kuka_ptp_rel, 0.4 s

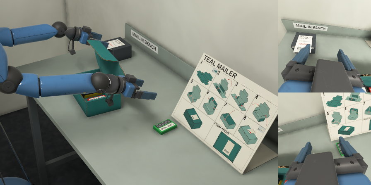R joints 5 13 74 34 -26 -36, 710 -216 154, 90 16 -41, 17 -99 -3, 94. L joints 7 4 86 11 -24 -10, 658 265 155, 91 3 -41, 4 -100 3, 94. Torso joints 833. Base. Camera 201 -1545 1055, 28 79 -54, 94 -33 1

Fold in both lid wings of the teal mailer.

R: PTP_REL {A1 -0.78, A2 -0.04, A3 0.04, A4 -1.36, A5 0.41, A6 1.54}
R: GRIP(94.0)
L: PTP_REL {A1 -0.79, A2 0.29, A3 -0.39, A4 -1.70, A5 0.23, A6 1.88}
